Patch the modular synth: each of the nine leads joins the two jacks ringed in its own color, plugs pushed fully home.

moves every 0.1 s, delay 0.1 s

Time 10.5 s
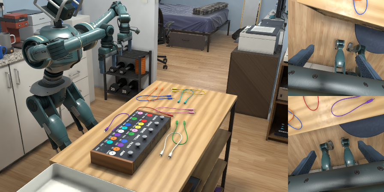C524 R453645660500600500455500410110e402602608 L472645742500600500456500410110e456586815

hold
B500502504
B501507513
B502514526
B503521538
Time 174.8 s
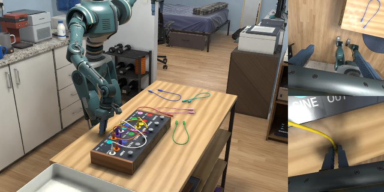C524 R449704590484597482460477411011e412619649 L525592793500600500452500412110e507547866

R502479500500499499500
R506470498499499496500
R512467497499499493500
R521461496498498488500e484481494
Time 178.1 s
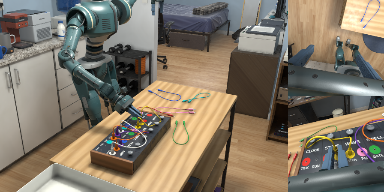C524 R499683592579550464459498409011e400627653 L524592793500600500452500412110e507547866

R500505500
R500505500
R500506500
hold
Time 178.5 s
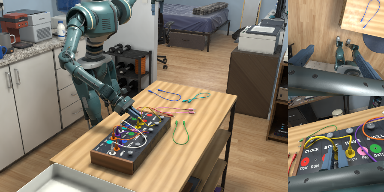C524 R499685592579549463458499409011e400629654 L524592793500600500452500412110e507547866

hold
hold
hold
hold
R500502500500499501500
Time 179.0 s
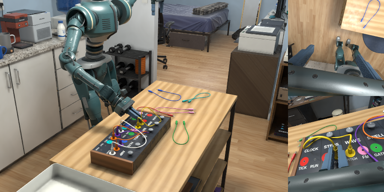C524 R499685592579549463458499409011e401630655 L524592794500600500452500412110e507547866

R500503500
R500505500501499502500
R500507500
R499509500
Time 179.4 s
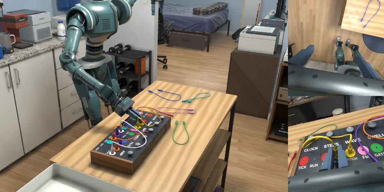C524 R499686592579550464460498409011e401631655 L524592794500600500452500412110e507547866

R499510500500500502500
R499512500501500503500
R499514500
R499515500
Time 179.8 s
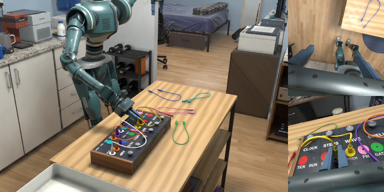C524 R499687592579550464459498409011e402631655 L524592794500600500452500412110e507547866

R499516500501500503500
R499518500502500504500
R499521500
R499523501502500505500
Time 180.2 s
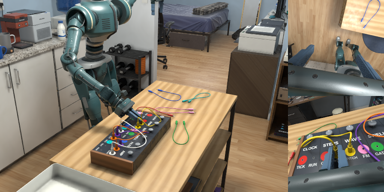C524 R499687592579550464459498409011e403633656 L524592794500600500452500412110e507547866

R501503498500500500500
hold
hold
hold
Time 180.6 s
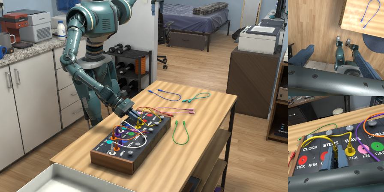C524 R499687592579549464460499409011e402633656 L524592793500600500452500412110e507547866

hold
hold
R500503499
R499502500500500501511
hold
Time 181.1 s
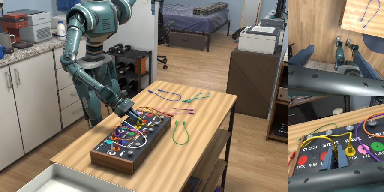C524 R499687592579549464459499409011e402633656 L524592794500600500452500412110e507547866

hold
hold
R499498501
R493490503
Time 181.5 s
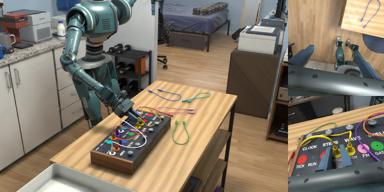C524 R499688592579550464460498409022e402632656 L524592793500600500452500412110e507547866

R485481506
R480474508
R479472510e474453485
R482477509e481455488
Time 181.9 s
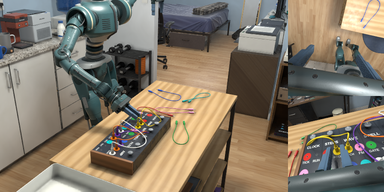C524 R493681594579550464459498409022e393623652 L524592793500600500452500412110e507547866

R485484506500501501500e485472494
R492491505
hold
hold
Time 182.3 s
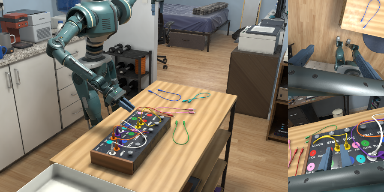C524 R488674597579550464460498409022e387611649 L525592793500600500453500412110e507547866

R501501501
hold
R500500500
hold
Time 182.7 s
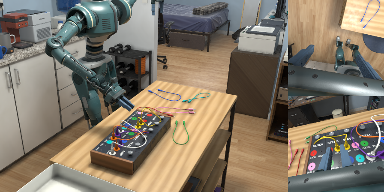C524 R487673597579550464459498409022e386610649 L525592793500600500452500412110e507547866

R500500500500500500506
R500492500
R500479500
R500468500
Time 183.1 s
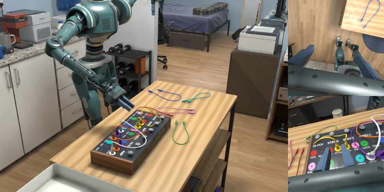C524 R487672597579550464459498409028e386610649 L525592793500600500452500412110e507547866

R500463500
R500465501
R500473501
R500482500
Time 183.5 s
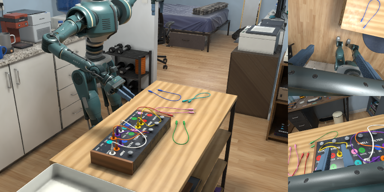C524 R487658597578550464459498409028e382604649 L524592793500600500452500412110e507547866

hold
hold
hold
hold
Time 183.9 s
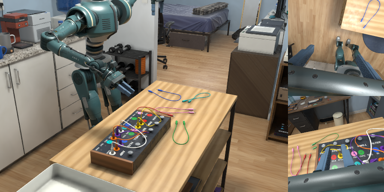C524 R487653597579550464459498409028e380602649 L525592793500600500452500412110e507547866

hold
B499499502
B498496507
B497492515
B496488523
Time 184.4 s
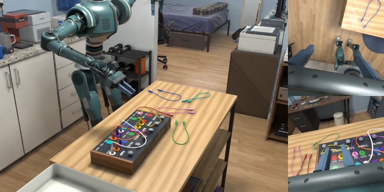C524 R489653598579550465460498408028e381602649 L523592794500600500454500411110e506547866

B494484530
B493480537
B492476544
B491472549
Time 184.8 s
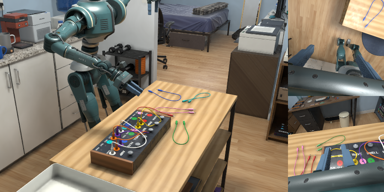C524 R500653600582550472469498405028e387602641 L516592799500600500462500407110e493547868

B490469555
B489467559
B489466564
B488464567
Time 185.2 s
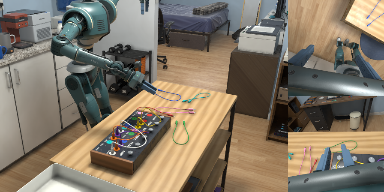C524 R519653605585550487486498401028e400602628 L501592804500600500478500402110e468547869

B488462570
B487460572
B487460573
B487459574
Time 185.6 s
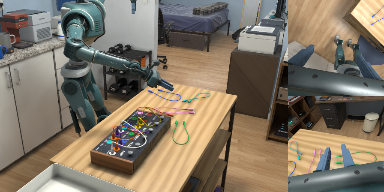C524 R541653617586550505506498400028e419602614 L482592808500600500499500400110e437547865

B488460572
B488461571
B488463568
B489464565
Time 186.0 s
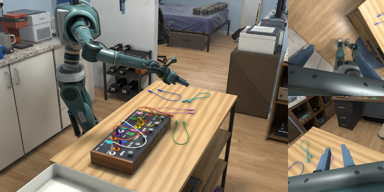C524 R560653633583550523527498404028e442602605 L462592807500600500520500402110e406547853

B489466562
B490469558
B490472552
B491475546
